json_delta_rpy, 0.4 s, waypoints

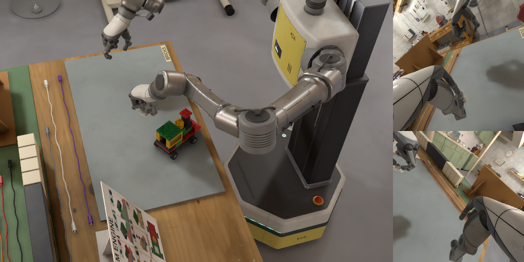R 685 -233 162, 0 0 -100, 91 42 0, 34, tips 14 16 125, 16 86 126, 7 47 80, -11 44 71. L 650 46 136, 1 0 -100, -67 74 -1, 6, tips 17 -35 123, 18 -66 124, 7 -49 68, -11 -46 61. Base. Camera 900 1288 1518, -22 -61 -76, -96 29 4

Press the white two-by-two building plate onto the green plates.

{"right": {"position": {"x": 0.0, "y": 0.7, "z": 0.1}, "rotation": {"roll": -0.1, "pitch": 0.0, "yaw": 0.0}, "thumb": {"thumb_x": 0.3, "thumb_y": 0.6, "thumb_z": -0.6}, "index": {"index_x": -0.6, "index_y": -0.4, "index_z": 0.6}, "middle": {"middle_x": 0.0, "middle_y": 0.0, "middle_z": 0.1}, "ring": {"ring_x": 0.0, "ring_y": 0.4, "ring_z": -0.6}}, "left": {"position": {"x": -54.6, "y": 76.9, "z": 2.6}, "rotation": {"roll": -0.1, "pitch": 1.3, "yaw": -8.0}, "grip": 0.00, "thumb": {"thumb_x": 1.0, "thumb_y": -7.8, "thumb_z": -2.3}, "index": {"index_x": 1.2, "index_y": 7.1, "index_z": -3.0}, "middle": {"middle_x": 0.0, "middle_y": 0.0, "middle_z": 0.6}, "ring": {"ring_x": 0.0, "ring_y": 0.7, "ring_z": 0.6}}}
